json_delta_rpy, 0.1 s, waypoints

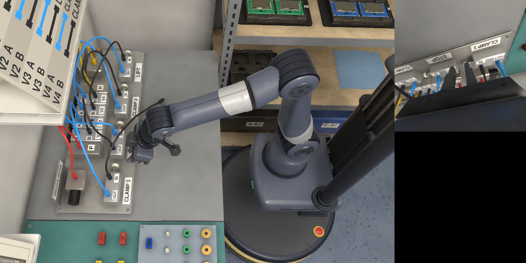R 579 89 87, 43 -1 -90, 1 100 -1, 23. Base. Camera 426 545 1073, -4 -48 -88, -100 1 4

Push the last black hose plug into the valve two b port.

{"arm": {"position": {"x": -48.4, "y": -89.2, "z": 2.4}, "rotation": {"roll": 0.0, "pitch": 16.6, "yaw": 18.5}}, "base": {"forward": -0.3, "left": 0.0, "turn_left": 0.0}}
